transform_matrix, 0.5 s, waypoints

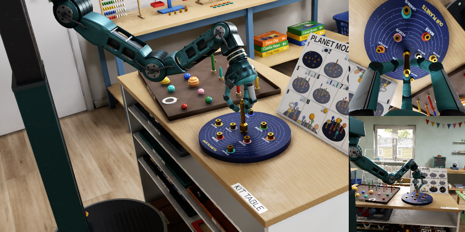R 507 -380 115, 0 1 -100, -23 97 1, 19, tips 0 -18 151, 15 9 152, -15 9 152. Base. Camera -9 -1519 755, 22 86 -46, 94 -31 -12
matrix: -0.973 -0.231 -0.003 0.507 -0.231 0.973 0.005 -0.380 0.002 0.006 -1.000 0.115; gripper: 0.019; thumb: 0.000 -0.018 0.151; index: 0.015 0.009 0.152; middle: -0.015 0.009 0.152
base: 0.000 0.000 0.000

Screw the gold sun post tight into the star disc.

matrix: -0.807 -0.590 0.000 0.506 -0.590 0.807 0.002 -0.382 -0.001 0.002 -1.000 0.115; gripper: 0.008; thumb: 0.000 -0.013 0.152; index: 0.011 0.007 0.153; middle: -0.012 0.006 0.153
